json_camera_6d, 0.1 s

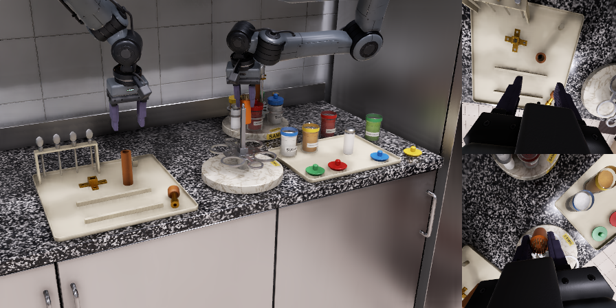R 43 -156 1604, 6 77 63, 99 3 -13, 31. L -267 -82 1408, -10 83 56, 90 -17 40, 59. Base. Camera 1522, 1 -92 -39
{"right": {"position": [0.043, -0.156, 1.604], "rotation": [0.121, -0.633, 0.765, 0.991, 0.026, -0.135], "gripper": 0.031}, "left": {"position": [-0.267, -0.082, 1.408], "rotation": [-0.427, -0.539, 0.726, 0.899, -0.168, 0.404], "gripper": 0.059}, "base": [0.000, 0.000, 0.000]}

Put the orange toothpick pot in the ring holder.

{"right": {"position": [0.009, -0.138, 1.592], "rotation": [0.079, -0.617, 0.783, 0.997, 0.033, -0.075], "gripper": 0.025}, "left": {"position": [-0.267, -0.082, 1.408], "rotation": [-0.427, -0.539, 0.726, 0.899, -0.169, 0.403], "gripper": 0.059}, "base": [0.000, 0.000, 0.000]}
